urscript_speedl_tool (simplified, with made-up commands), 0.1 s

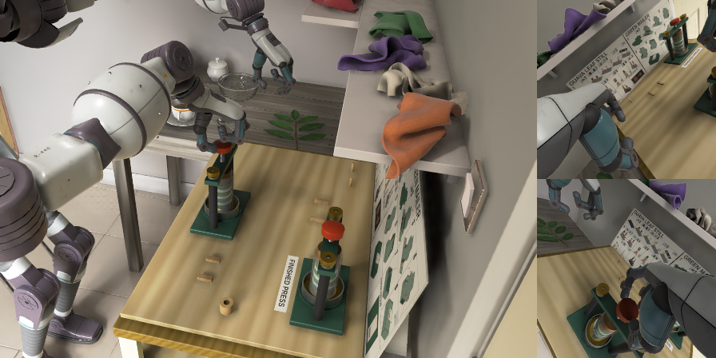R -75 623 984, -1 100 1, 97 0 22, 15, tips 6 34 134, 42 82 135, 8 56 87. L 45 610 1279, 1 100 -1, -84 1 54, 21, tips 25 -29 133, 25 -87 135, 9 -55 92. Base. Camera 841, 3 58 81, 100 -6 0

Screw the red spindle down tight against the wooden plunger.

right: speedl(in_tool([0.000, 0.000, 0.000, 0.00, 0.00, 0.00]), a=5)
right: rq_move(249)
right: set_thumb([0.030, -0.009, -0.002])
right: set_index([-0.018, 0.011, 0.003])
right: set_middle([0.000, 0.000, 0.000])
left: speedl(in_tool([0.000, 0.000, 0.000, 0.00, 0.00, 0.00]), a=5)
left: rq_move(211)
left: set_thumb([0.000, 0.000, 0.000])
left: set_index([0.000, 0.000, 0.000])
left: set_middle([0.000, 0.000, 0.000])
set_base([0.000, 0.000, 0.00])
